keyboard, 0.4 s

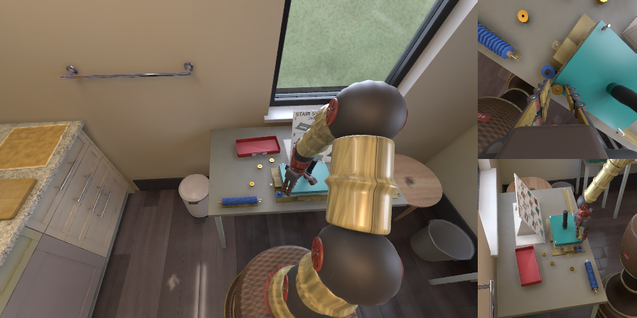R 243 852 468, 0 100 0, 73 0 68, 33. Base. Camera 951, 0 80 60, 100 0 0

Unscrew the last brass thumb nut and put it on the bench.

> a1 e48
